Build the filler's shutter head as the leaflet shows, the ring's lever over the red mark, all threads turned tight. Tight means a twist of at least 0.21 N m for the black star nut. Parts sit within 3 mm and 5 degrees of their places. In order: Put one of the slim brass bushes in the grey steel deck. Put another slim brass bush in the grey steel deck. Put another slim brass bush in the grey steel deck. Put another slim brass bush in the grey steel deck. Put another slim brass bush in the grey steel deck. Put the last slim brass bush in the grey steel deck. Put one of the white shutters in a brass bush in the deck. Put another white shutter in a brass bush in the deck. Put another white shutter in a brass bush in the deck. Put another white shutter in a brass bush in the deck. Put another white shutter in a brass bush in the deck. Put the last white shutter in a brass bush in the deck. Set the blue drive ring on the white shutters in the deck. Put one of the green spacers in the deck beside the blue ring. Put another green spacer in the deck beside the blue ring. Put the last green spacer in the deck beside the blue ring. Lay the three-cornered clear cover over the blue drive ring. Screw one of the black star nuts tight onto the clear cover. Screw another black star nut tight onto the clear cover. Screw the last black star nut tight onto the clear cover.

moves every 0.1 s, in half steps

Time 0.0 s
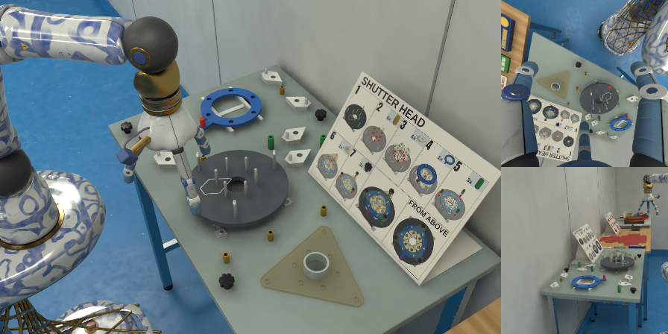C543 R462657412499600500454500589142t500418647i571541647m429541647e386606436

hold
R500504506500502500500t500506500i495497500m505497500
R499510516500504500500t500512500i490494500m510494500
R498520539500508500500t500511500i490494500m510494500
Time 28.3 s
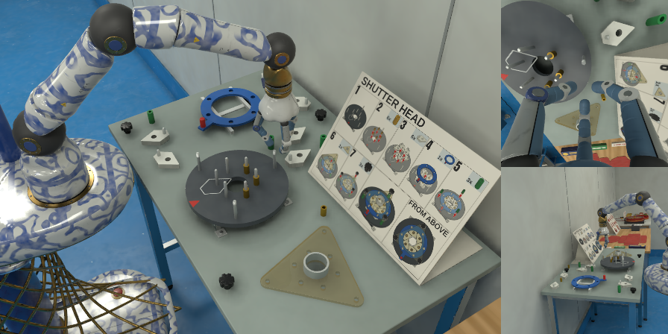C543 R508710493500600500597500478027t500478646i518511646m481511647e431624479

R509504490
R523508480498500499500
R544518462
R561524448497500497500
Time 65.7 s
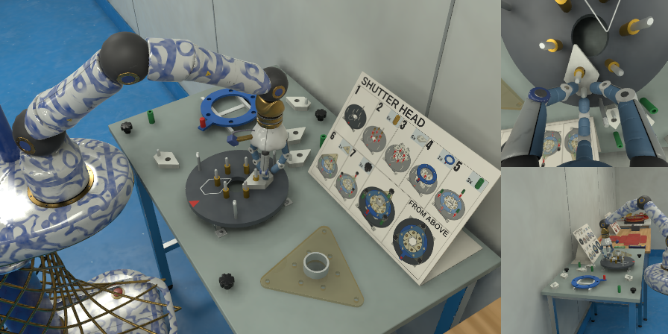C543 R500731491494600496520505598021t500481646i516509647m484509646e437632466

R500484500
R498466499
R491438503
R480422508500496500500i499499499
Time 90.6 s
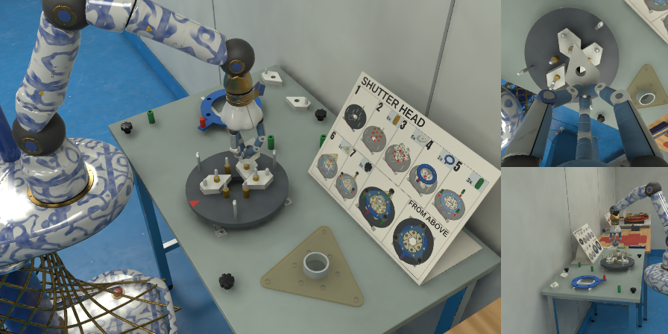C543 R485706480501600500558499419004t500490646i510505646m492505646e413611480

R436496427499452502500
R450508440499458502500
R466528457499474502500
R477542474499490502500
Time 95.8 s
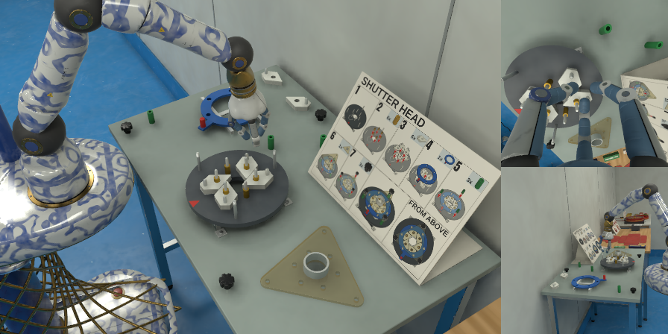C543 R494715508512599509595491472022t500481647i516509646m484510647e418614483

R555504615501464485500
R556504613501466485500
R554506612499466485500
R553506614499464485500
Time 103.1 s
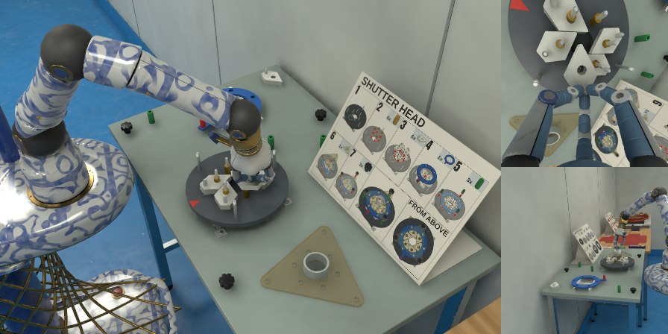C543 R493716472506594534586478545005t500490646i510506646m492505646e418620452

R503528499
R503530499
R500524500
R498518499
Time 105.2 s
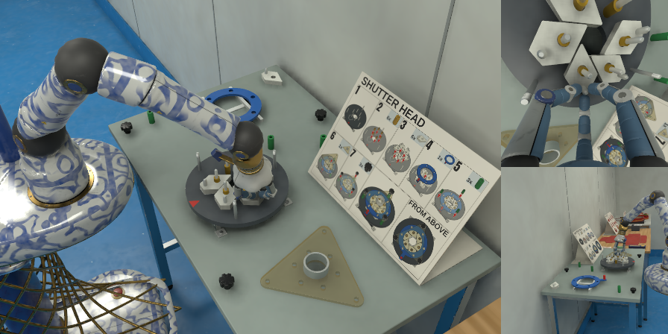C543 R494729472506594534586478546013t500486647i514508647m489507646e423625450

Ri503501500m495503500
R500496500t500498500
R500482500
R499464502
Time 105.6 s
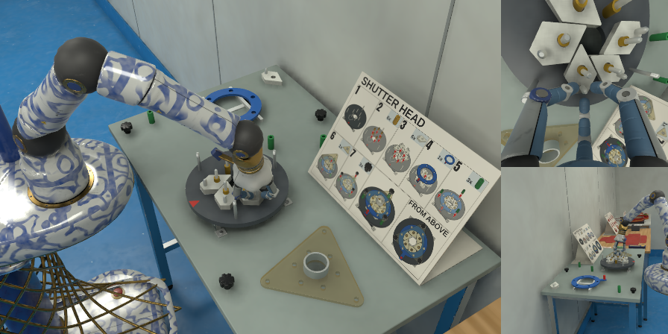C543 R494729472506594534586478546021t500482647i517509646m484509646e422624450

R499438515
R500426532499496497500i499500500
R501442555497478489500
R501470574496458480500
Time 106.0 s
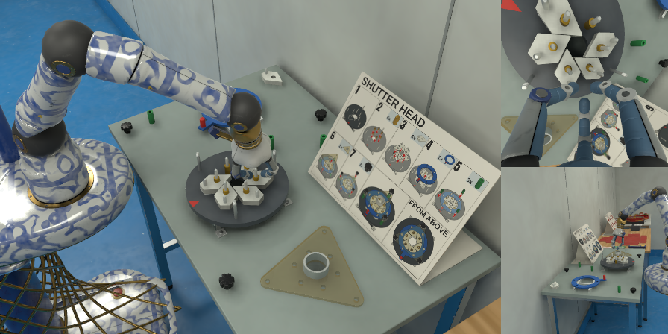C543 R494715478507594533582475552021t500481647i516509646m484510646e417619455

R501490599493448475500
R500500622492442472500
R502502631493440470500
R504504632493440470500
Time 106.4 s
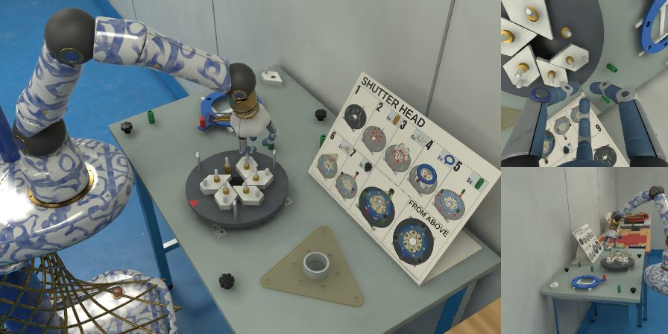C543 R494714498511594532553467578021t500481647i516509646m484510646e418617462

R501504633490440472500
R501502633490442472500
R502502631488442471500
R502504631488442471500
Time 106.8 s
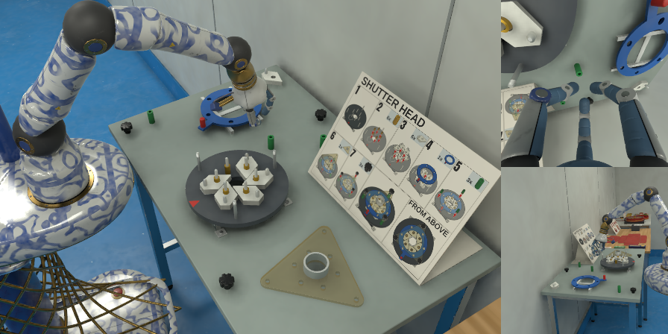C543 R495715530517593532501468595021t500481647i516509646m484510646e424618472

R501504633488442471500
R501502633486442470500
R502502631485442470500
R502504631484442472500
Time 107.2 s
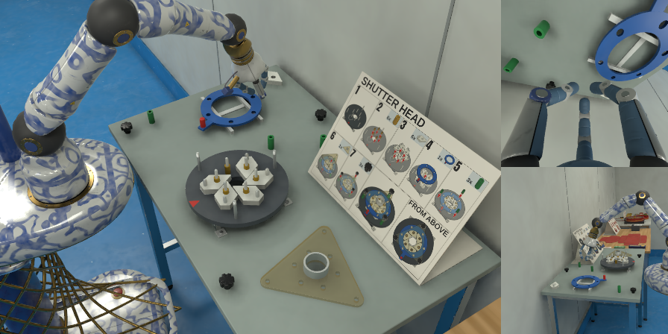C543 R496716558523592531455482587021t500481647i516509646m484510646e430623486

R502504631484442472500
R502504629484442472500e527546578
R502504629482444471500e525554584
R503504627482444471500
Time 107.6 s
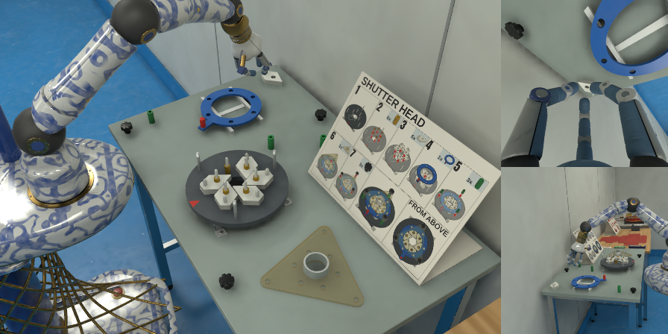C543 R496717583527591530424501564021t500481647i516509646m484510646e436633504

R502504623481448473500
R503504613481450475500
R506508592483454475500
R506516571486462479500
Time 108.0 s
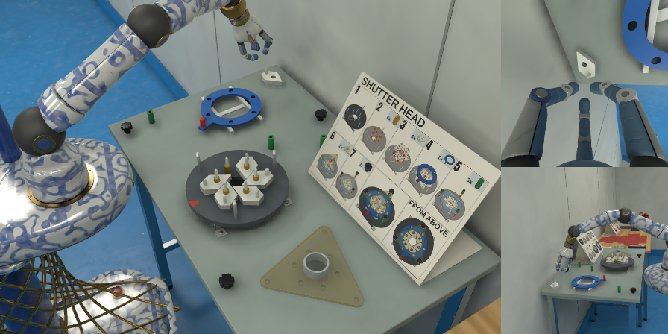C543 R497718610533590529407526525021t500481647i516509646m484510646e437647523

R509532551492478487500
R512548540497492495500
R513544523
R510530509
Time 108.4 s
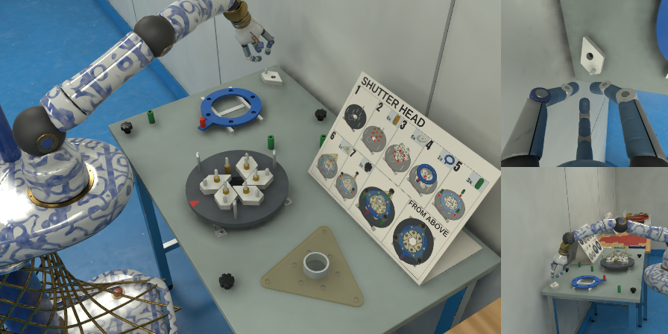C543 R499726620534589529406532514021t500481647i516509646m484510646e436659532

R504514501
hold
hold
hold
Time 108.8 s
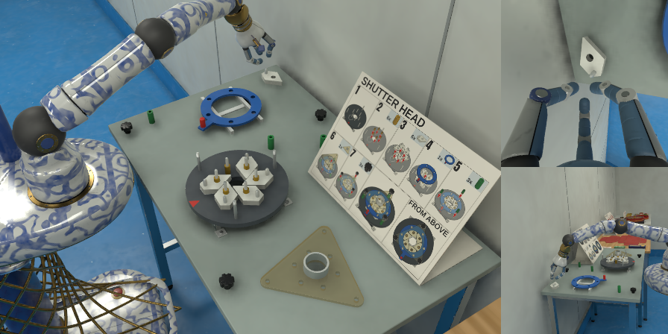C543 R499728620535589529406532514021t500481647i516509646m484510646e436660533

hold
R500500500
R500502500
R503512499
R503522497
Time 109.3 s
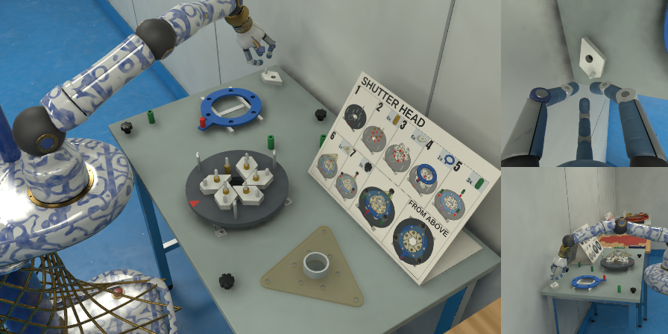C543 R499730620535589529406532514021t500481647i516509646m484510646e436660533

R505532497
R507534498500498500500
R506532500
R506528502t500503500i498499500m502499500
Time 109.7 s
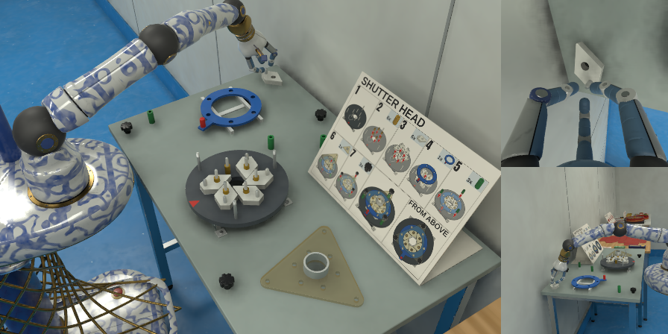C543 R501737620534589529406532513021t500481647i516509646m484510646e437664533

R503522503t500505500i496498500m504498500
R503518503t500505500i496498500m504498500
R502510501t500505500i496498500m504498500
Rt500505500i496497500m504497500
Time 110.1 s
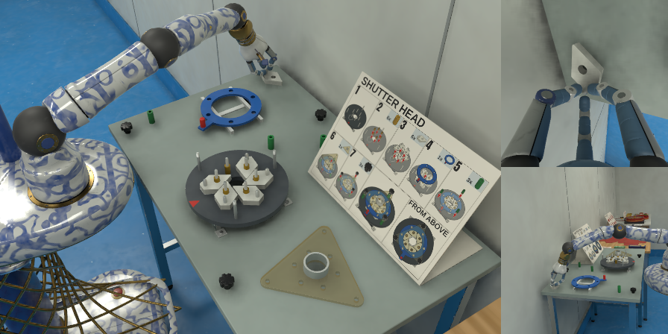C543 R501740620534589529406532513010t500488647i511507647m488507647e437667534

Rt500505500i496497500m504497500
Rt500505500i495497500m504497500
Rt500501499i499499499m501500499
Rt500505497i494496496m506497496
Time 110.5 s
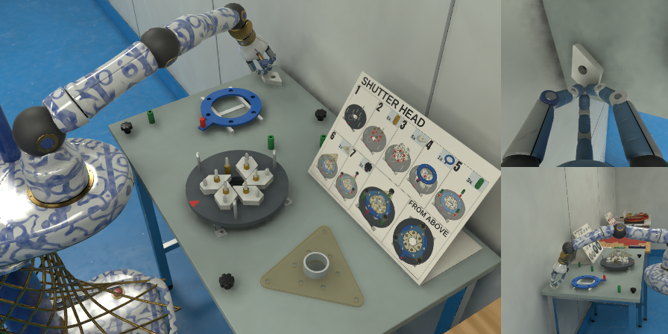C543 R501740620535589529406532513006t500490647i510506647m490506647e438667534

R500498500t500509494i489493492m511494493
R499484497t500512494i486492491m513492492
R494464492
R485436476t500509495i489493493m510494494
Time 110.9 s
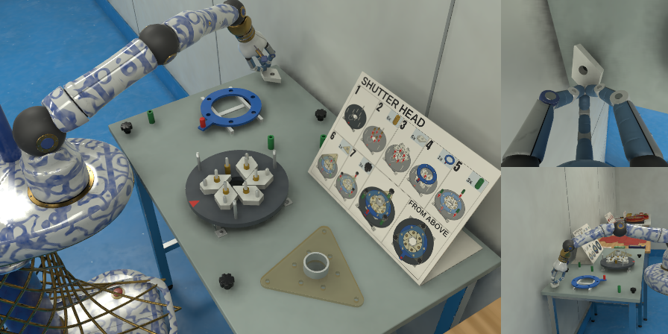C543 R501736619535589529406532513003t500492646i508505646m491505646e438664533

R476418458t500507497i491494495m508496496
R471426427497496501500t500507496m509495495
R469446402494494504500t500509495i489493493m510494494e503404406
R470464385494492506500t500510494i488492492m512493493
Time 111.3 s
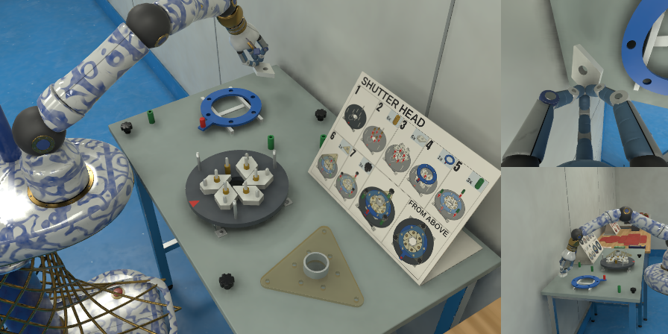C543 R494721602533590529406532510003t500492646i508505646m491505646e437644518

R470472379494492504500i487492492
R469476376494492504500
R466476379494492506500
R468478378494492506500
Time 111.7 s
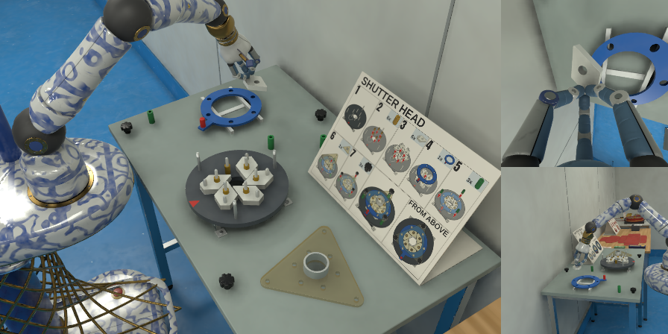C543 R487716576529592527405529504002t500492646i508505646m491505646e433627497

R470478379494492506500
R470478379494492506500
R468478378494492506500
R468476378494492506500
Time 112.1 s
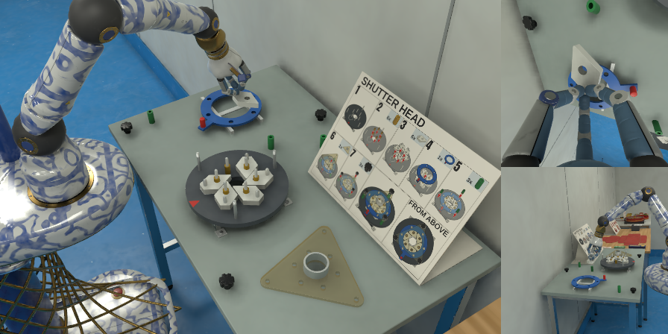C543 R480712551525593526404526498002t500492646i508505646m491505646e423617479

R470476379494492506500
R470478379494492506500
R468478378494492504500
R469476381494490504500
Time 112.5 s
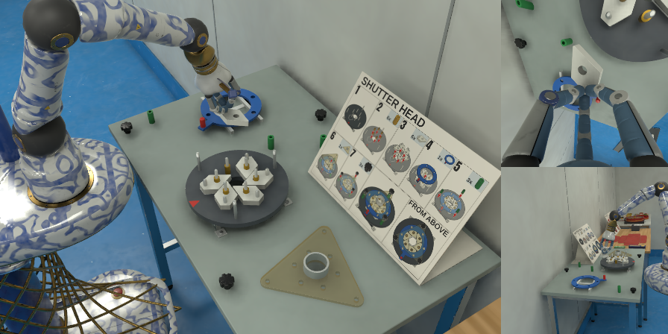C543 R473707525521595523403523491002t500492646i508505646m491505646e409611463

R471478383496492507500
R476486398496492507500
R480498418496492505500
R486520441e488516454
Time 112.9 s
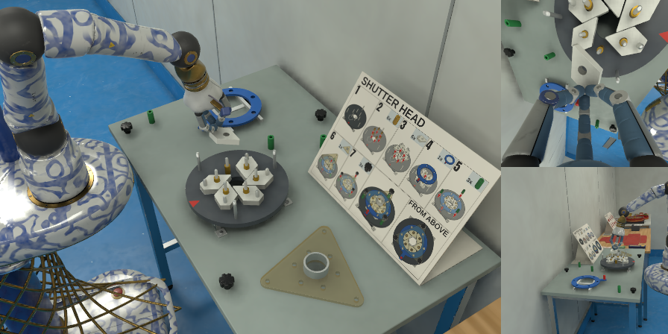C543 R468706505516596522403520485002t500492646i508505646m491505646e398611451

R491538461e508524456
R497536482e515518473
R497526495
R498512499
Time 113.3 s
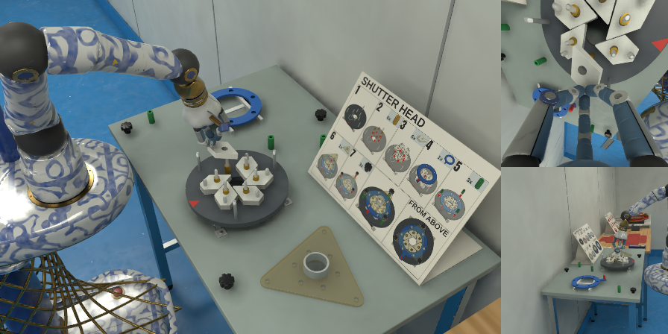C543 R467713502516596522403519485002t500492646i508505646m491505646e400614445

R500504500
hold
hold
hold
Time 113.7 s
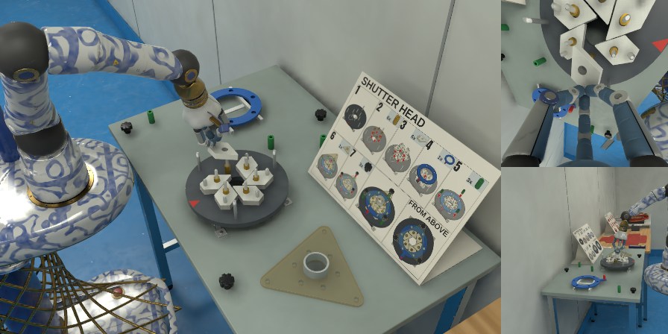C543 R467713502516596522403519485002t500492646i508505646m491505646e400614445

R499500496505500491500
R498502493512500483500
R497502491514500482500
R499502491514500483500e474512464
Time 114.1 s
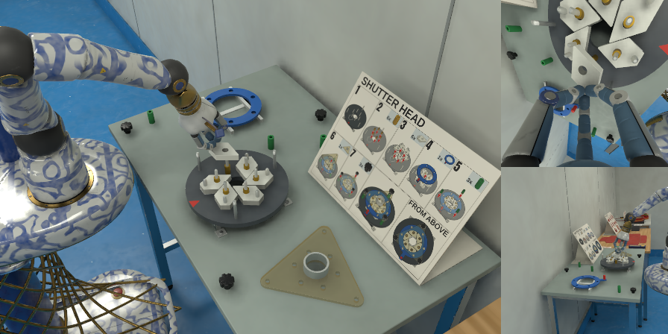C543 R467713501526592529406531487002t500492646i508505646m491505646e395614442

R499506496509502490500e487512475
R500512500503506497500e500504494
R499520504500506500500e510498508
R499526504500504500500
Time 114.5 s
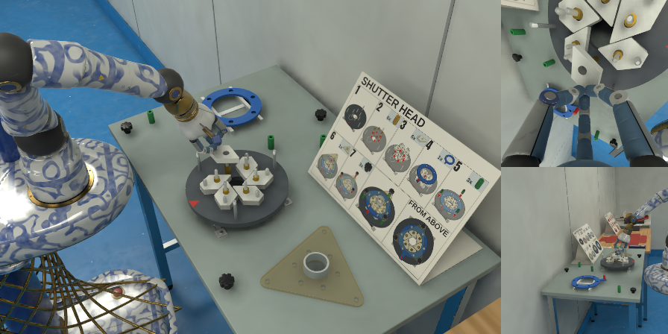C543 R467716501529591531406533490002t500492646i508505646m491505646e395616440

R497528501
R497530501
R500524500i490493494
R500518500t500508496i490494494
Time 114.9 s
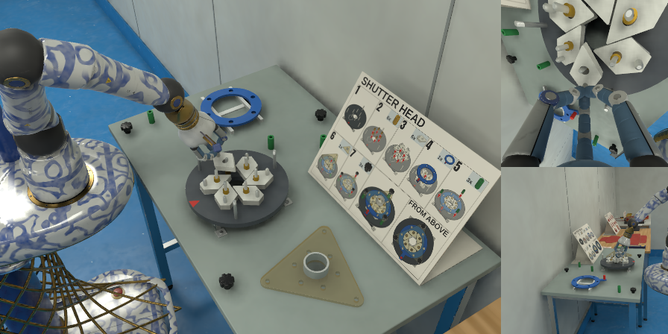C543 R467722501529591531406533491000t500493645i506503645m494504645e398615442

R501510498t500499502i501501502m499501502
R503506499t500502502i499499502m501499502
R505502497t500503501i498498501m502499501
Rt500502499i498499499m501499499
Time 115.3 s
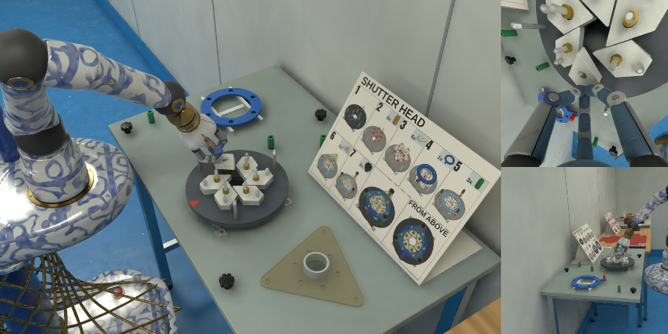C543 R468724501529591531406533491000t500493648i507504648m492504648e400616442

R498504499t500506497i494496496m506496496
Ri494496496
Ri494496497m506497497
hold
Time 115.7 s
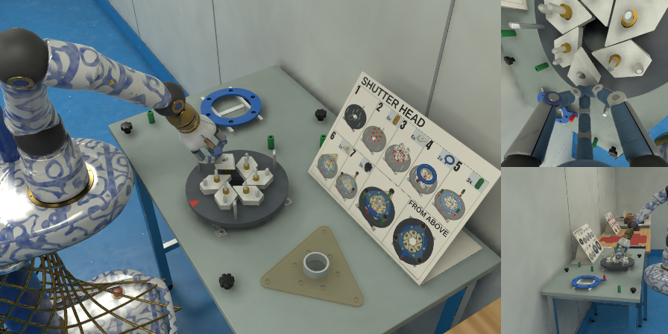C543 R467724501529591531406533491000t500494647i506504647m493504647e400616443

R499494502
R498486506
R497482510493504502500t500503498i496497497m504497498
R498484514483510507500t500497499i501500499m499500499
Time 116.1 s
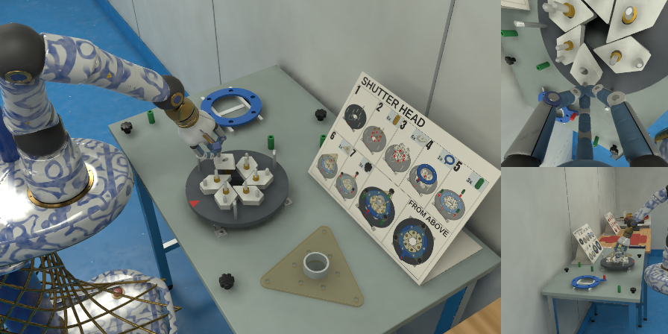C543 R467722502529592527406532492000t500493647i506504647m493504647e399614444

R498490518472516510500t500490499i508504499m493504499
R498494518465520512500t500489500i509505500m491505500
R498494520461524510500
R498496520460524508500
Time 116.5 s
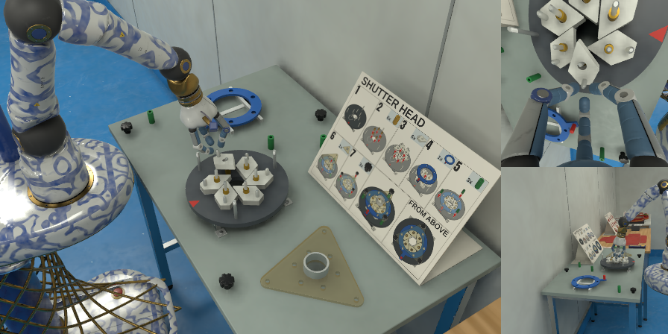C543 R466720505524597498403524500019t500482647i515509647m485509646e402608465

R498496518463522505500t500499500
R499498516469518505500
R499500510478512503500
hold
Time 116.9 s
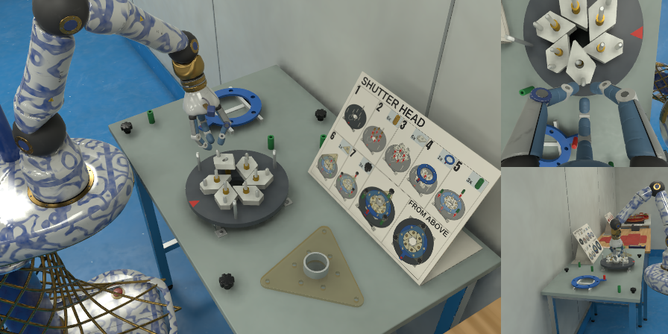C543 R466720507520595476403522506021t500482647i516509647m484509647e410610474

R499500502
hold
hold
hold
hold
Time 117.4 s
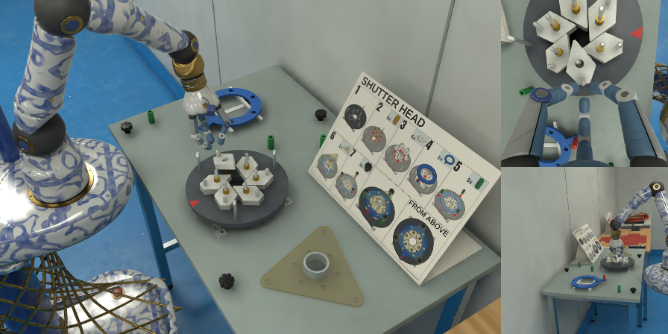C543 R466720507520595476403522506021t500482647i516509647m484509647e411610474

R503508497498500499500
R506516496
R507522492499500497500
R507524492499500497500
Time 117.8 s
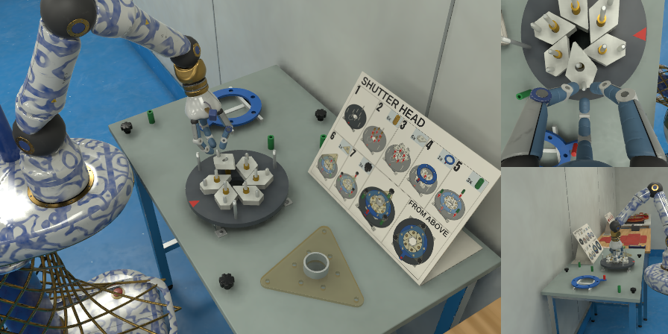C543 R468723506521595475403523506021t500482647i516509647m484509647e413611475

R506522494497500497500
R506516496
R503508497
hold
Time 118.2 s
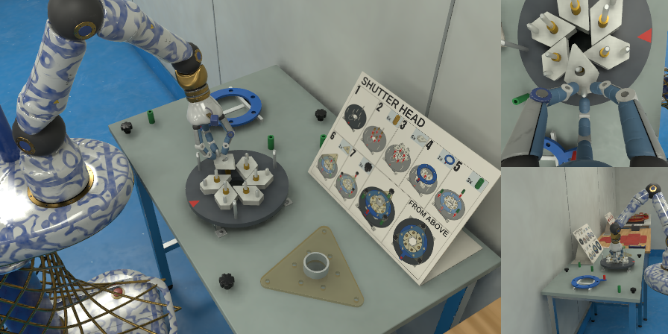C543 R468726505522594474403524506021t500482647i516509647m484509647e416613475

hold
R500500500t500503500i497498500m503499500
Rt500506500i495497500m504497500
Rm505497500
Rt500506500i495497500m505497500
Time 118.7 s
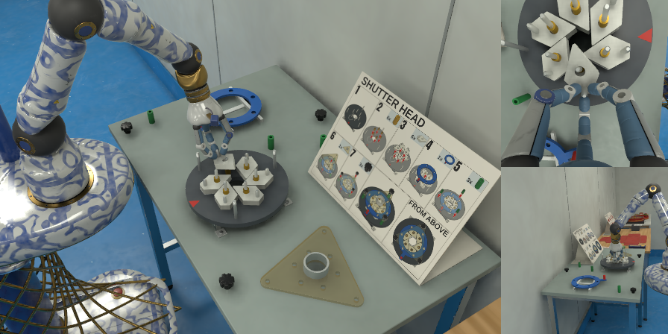C543 R469726505522594474403524506012t500487647i512507647m487507647e416613475

Rt500505500i495497500m505497500
Rt500501500i497498500m505497500
Ri499499499m503498500
Rt500506497i493496496m506497496
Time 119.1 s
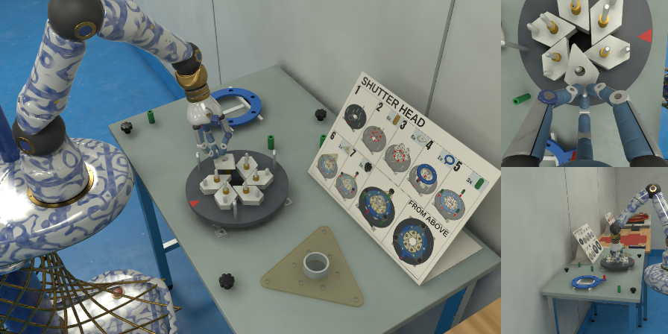C543 R468726505522594474403524506007t500488648i510506648m490505648e416613475

Rt500511495i488493493m510495493
hold
hold
R500498500503498503500m509494495
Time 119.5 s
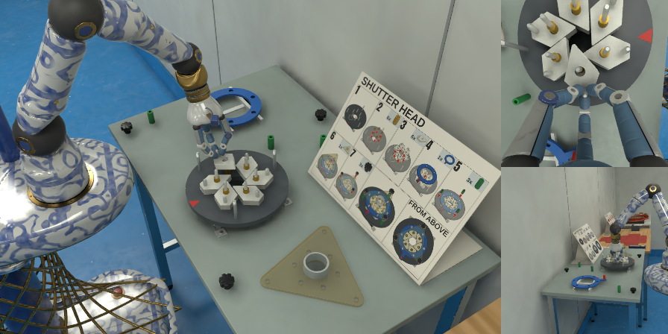C543 R469726505522594474403524506005t500490647i510506647m492505646e416613475

R501496498504494508500
R499492496509488511500i489492493
R501490492512484514500
R501488490515480518500
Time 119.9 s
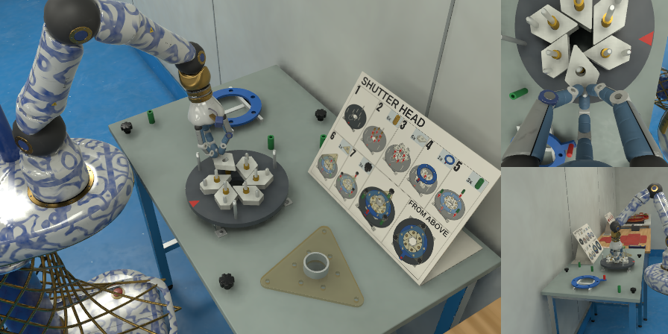C543 R468725505517596480402518501005t500490647i509506647m491505647e415613470

R501486490517478520500
R501484490517476518500
R501482490516476516500
R501486490513478513500t500510495i487491492m511494493
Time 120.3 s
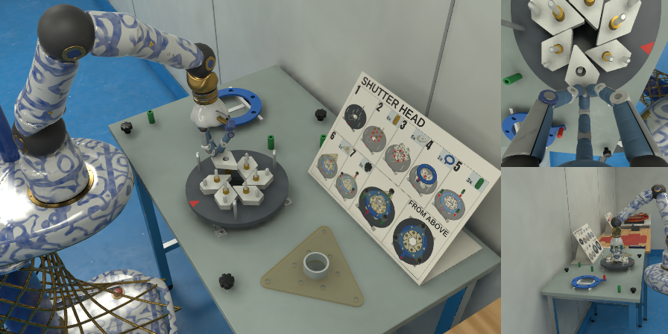C543 R468722503505600495401504484005t500490647i509506647m491505647e415615460

R501490492510480509500t500512494i486490491m513493492e507518458
R499494496506486506500i485490491e505514472
R499496496503492503500
hold
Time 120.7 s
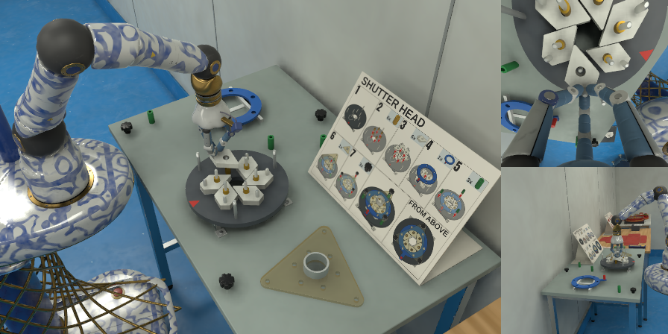C543 R468721502500600500404500473004t500490647i509506647m492505646e416618454

R500498500
hold
hold
hold
R498498499495496496500
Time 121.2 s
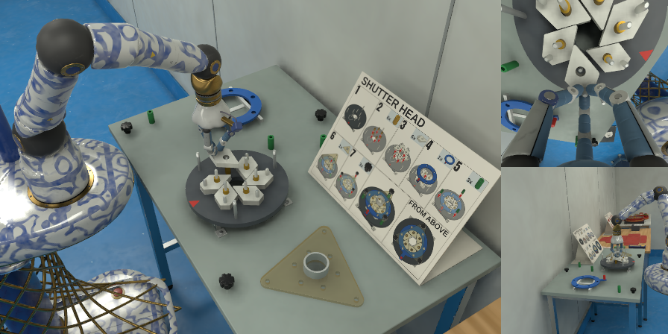C543 R468721502500600500404500473004t500490647i509506647m492505646e416618454

R498498499490492492500
R497500501489492490500
R497500501488494492500
R497502501493500496500
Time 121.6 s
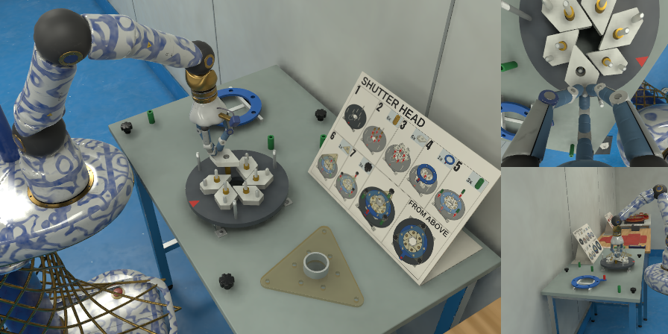C543 R468720502506599492405503468004t500490647i509506647m492505646e414615458

R499506504498506499500
R499512502500506500500
R499514502
R497514501
